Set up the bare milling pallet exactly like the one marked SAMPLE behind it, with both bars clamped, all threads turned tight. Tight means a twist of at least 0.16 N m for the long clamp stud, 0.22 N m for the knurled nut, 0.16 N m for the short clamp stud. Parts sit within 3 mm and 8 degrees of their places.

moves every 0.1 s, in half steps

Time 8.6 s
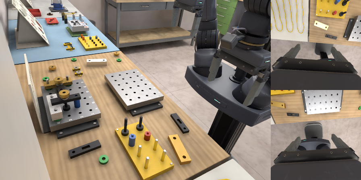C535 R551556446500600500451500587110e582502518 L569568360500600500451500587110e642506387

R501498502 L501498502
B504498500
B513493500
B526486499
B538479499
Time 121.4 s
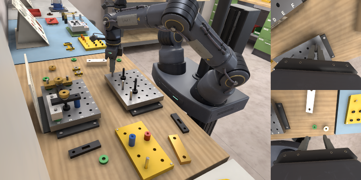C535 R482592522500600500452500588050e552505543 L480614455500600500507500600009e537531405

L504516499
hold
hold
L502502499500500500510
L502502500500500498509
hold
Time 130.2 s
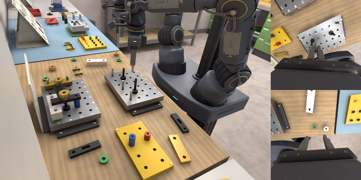C535 R482592522500600500452500588050e552505543 L504589430501600500500500600009e567513387

L483498611e439512549
L483498611e441512557
L485504610e444514562
L487510602e447518563
L490530576e457520549
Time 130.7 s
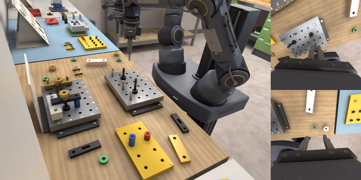C535 R482592522500600500452500588050e552505543 L499591461501600500500500600009e552517402

L494550548e466520531
L499566522e471520516
L501570506e476520506
L502562499e481518502
L502550499e483514502
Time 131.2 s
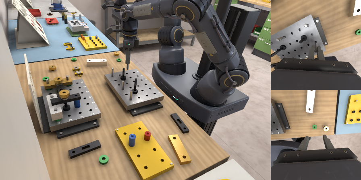C535 R482592522500600500452500588050e552505543 L498607465501600500500500600009e544522407

L504528499e489508502
L502510499e496504499
Le498502500
hold
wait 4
L505498497
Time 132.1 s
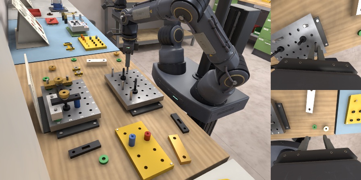C535 R482592522500600500452500588050e552505543 L498610465500600500500500600009e543523407

hold
hold
hold
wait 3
L500506498500500502500
L500510500
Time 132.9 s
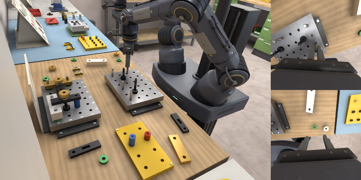C535 R482592522500600500452500588050e552505543 L498611464500600500500500600009e543523407

L500512500
L502512499
L502516499
L502522499
L502516499
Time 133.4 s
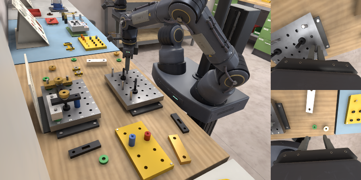C535 R482592522500600500452500588050e552505543 L498616465500600500500500600009e541525407

hold
hold
L502502499500500500510
L502502499500500500509
hold
hold
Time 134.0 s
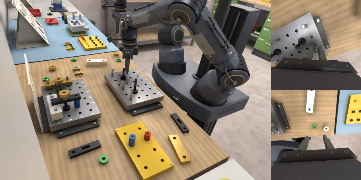C535 R482592522500600500452500588050e552505543 L498616464500600500500500600018e541525407

hold
hold
L504486501
L502466500
L502444499
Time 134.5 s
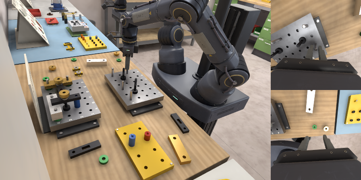C535 R482592522500600500452500588050e552505543 L498612465500600500500500600018e542524407

L504426493
L511426474500500500517
L516442444e542478457
L522466419e545482441
L524486403
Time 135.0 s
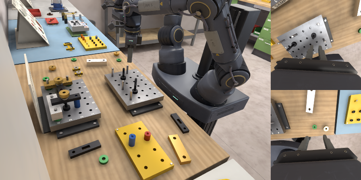C535 R482592522500600500452500588050e552505543 L500598454500600500500500600018e552518399

L527496398
L527500398
L527498398
L528498396
L528498394
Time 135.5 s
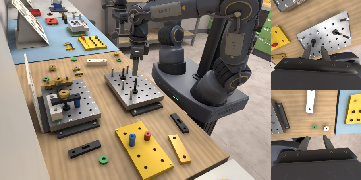C535 R482592522500600500452500588050e552505543 L507598425500600500500500600035e568514385

L528500396e559496463
L527500398e555498468
L526498395e556496475
L527498398e552496482
L528498396
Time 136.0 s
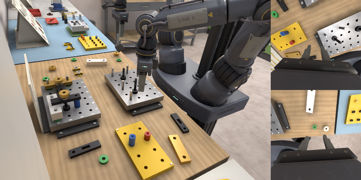C535 R482592522500600500452500588050e552505543 L513597400499600501500499600035e584512377

L528500396
L525498397
L527502398
L525506405
L522522419
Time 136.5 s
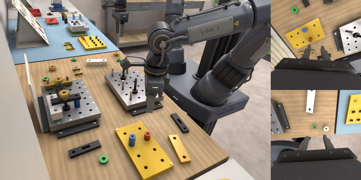C535 R482592522500600500452500588050e552505543 L520599371500600501500499600035e593512375

L513542446
L507560471
L505568489
L502564499
L503554503e483520477
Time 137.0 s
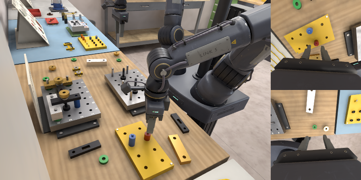C535 R482592522500600500452500588050e552505543 L521614366500600500500500600035e590517369

L501536502
L502518500
hold
hold
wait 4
L500500502
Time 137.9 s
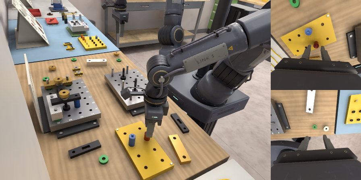C535 R482592522500600500452500588050e552505543 L521618366500600500500500600035e588519367

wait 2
L502498500
hold
L502500500
L502514500
L501530502
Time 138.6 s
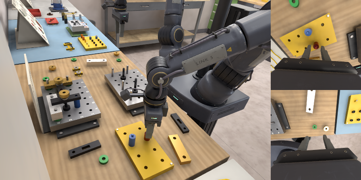C535 R482592522500600500452500588050e552505543 L521620366500600500500500600035e588519367

L501536502
L502532500
L502518500
hold
hold
L502498500500500500465
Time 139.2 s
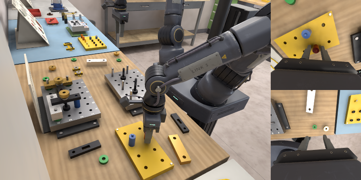C535 R482592522500600500452500588050e552505543 L521626366500600500500500600035e585522365

hold
hold
hold
hold
hold
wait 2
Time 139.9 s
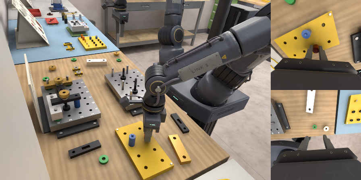C535 R482592522500600500452500588050e552505543 L521626366500600500500500600021e585522365

L502476500
L502450500
L502426500
L502414500
L502408500
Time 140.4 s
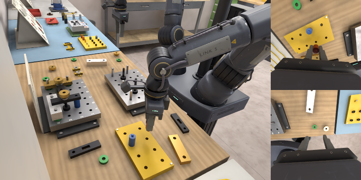C535 R482592522500600500452500588050e552505543 L521610366499600500500500600021e590517369

L501406506
L494416525500502500500
L488430549500508500500
L479458577500512500500
L474484599500514500500e472502504
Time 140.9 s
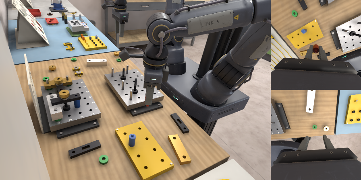C535 R482592522500600500452500588050e552505543 L517593378500600500506500600021e593511376

L471498608500516498500
L471500608500516500500
L471500608500516500500
L471498610500516500500
L469498608502516500500
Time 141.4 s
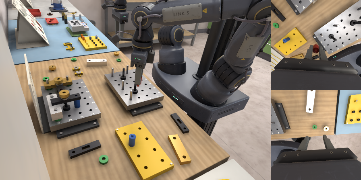C535 R482592522500600500452500588050e552505543 L509593406501600499521500598021e581513378

L471498608501518502500
L471500608501518502500
L471500608500516502500e429518530
L472504604500514500500
L474510599502514500500
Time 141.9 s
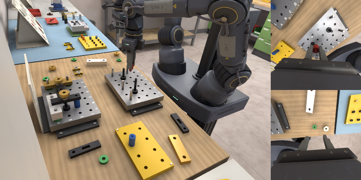C535 R482592522500600500452500588050e552505543 L501594434500600500535500594021e562517386

L480530571502512500500
L490552541
L498568518500504500500
L501568504500502502500
L502560500
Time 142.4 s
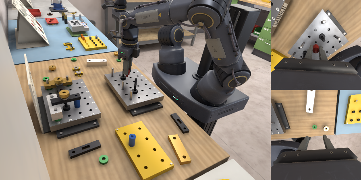C535 R482592522500600500452500588050e552505543 L499609443500600500539500592021e551522391

L504550499
L502530499
hold
L502500499
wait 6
L504498499
hold
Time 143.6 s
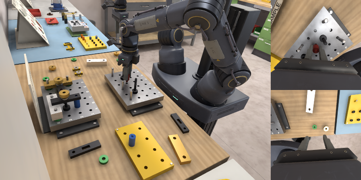C535 R482592522500600500452500588050e552505543 L499614442500600500539500592021e549524391

hold
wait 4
L502504499
L500510498
L500512498
L502512499
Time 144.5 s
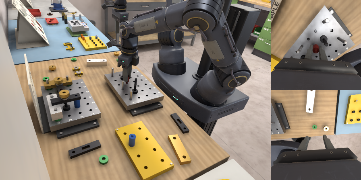C535 R482592522500600500452500588050e552505543 L499616442500600500539500592021e548524391

L504516499e491510494
L502520499
L502514499
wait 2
L502500499500500500510
L502500499500500500509
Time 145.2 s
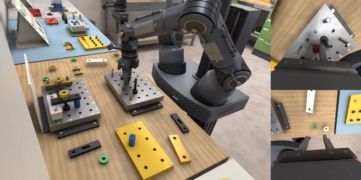C535 R482592522500600500452500588050e552505543 L499619442500600500539500592021e547526390

hold
hold
hold
hold
L502488500
L502468500
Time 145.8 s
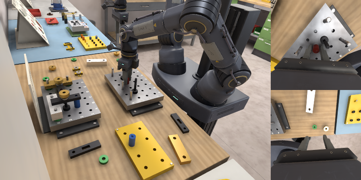C535 R482592522500600500452500588050e552505543 L499619442500600500539500592030e547526390

L502442500
L504424499
L504422483500498500506
L507432456500494500500
L509452428500490500500
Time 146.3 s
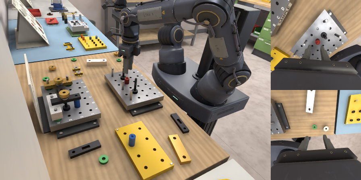C535 R482592522500600500452500588050e552505543 L499602438499600500538500593036e555520389

L515476407500488500500e552490455
L516494395500486500500
L514498392500486500500
L514498392500486500500
L514500394500486500500
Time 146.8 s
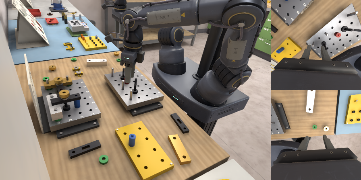C535 R482592522500600500452500588050e552505543 L502599412499600500526500596036e569517378

L514500394500486500500
L514498394498486500500
L514498392499484498500
L514498394500486500500e529508476
L514500394500486500500e525510475
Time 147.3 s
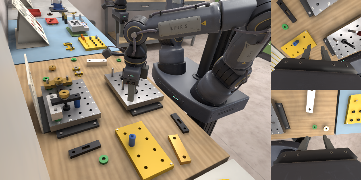C535 R482592522500600500452500588050e552505543 L505599384500600500513500599036e579517372

L514500394498486500500e520510478
L515506399498486500500e513512479
L513516413500488500500
L509534436500490500500
L505554462
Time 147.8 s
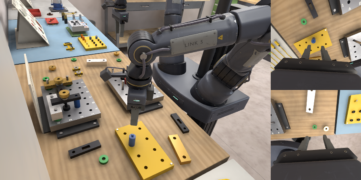C535 R482592522500600500452500588050e552505543 L508603360500600501502499600036e582521366

L503560486
L502554499
L502536500
L502518500
L502504500
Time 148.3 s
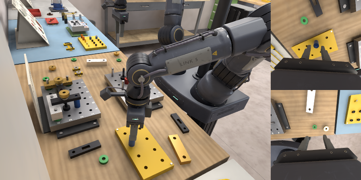C535 R482592522500600500452500588050e552505543 L508614358500600500502500600036e580525363

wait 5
L500498502
hold
hold
hold
L501518502
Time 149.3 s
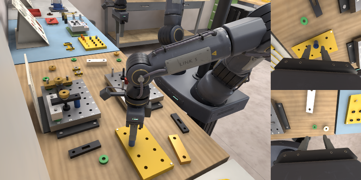C535 R482592522500600500452500588050e552505543 L508614359500600500501500600036e579525363

L499534504
L499540504
L500532502
L502520500
L504508501
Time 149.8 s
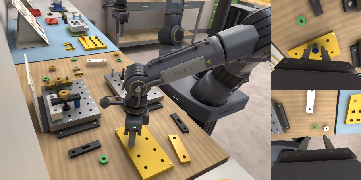C535 R482592522500600500452500588050e552505543 L507623359500600500501500600036e577528362

hold
L502498500500500500465
hold
hold
hold
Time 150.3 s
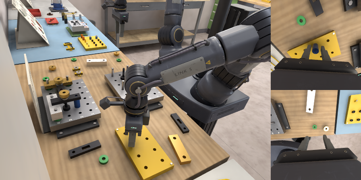C535 R482592522500600500452500588050e552505543 L507623359500600500501500600036e577528362

hold
hold
hold
hold
L502478500
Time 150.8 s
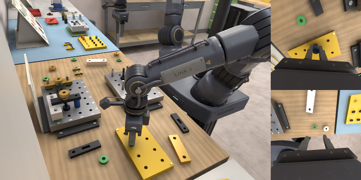C535 R482592522500600500452500588050e552505543 L507623359500600500501500600021e577528362

L503456505
L503440519
L507440539e520474519
L510458568500502500500e515474522
L515480590500504500500e508476525
